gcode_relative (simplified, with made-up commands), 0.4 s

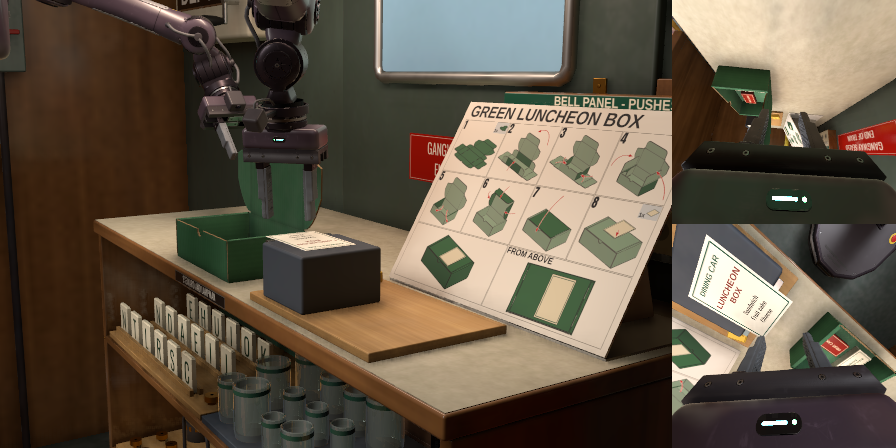R 477 -186 967, 8 7 -99, -67 75 0, 53. L 593 204 1014, 0 -70 -72, 100 -1 0, 43. Base. Camera -71 -1217 1161, 51 84 -18, 85 -52 0

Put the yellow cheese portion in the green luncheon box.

T1 G91 G1 X53.4 Y-48.1 Z3.6 A-0.3 B0.2 C-24.0 S57.9
T2 G91 G1 X0.0 Y0.0 Z0.0 A0.0 B0.0 C0.0 S43.6
